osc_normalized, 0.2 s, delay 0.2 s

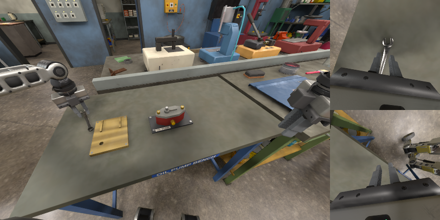R 350 -310 143, 0 0 -100, -96 27 0, 20. L 447 438 24, -1 0 -100, 71 -70 0, 23. Base. Head 7 43. Camera 122 9 393, 72 8 -69, 11 -99 0

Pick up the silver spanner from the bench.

[0.000, 0.000, 0.000, 0.000, 0.000, 0.000, 0.63, -0.001, 0.000, -0.006, 0.000, 0.000, 0.000, 0.58, 0.000, 0.000, 0.000, 0.000, 0.000]
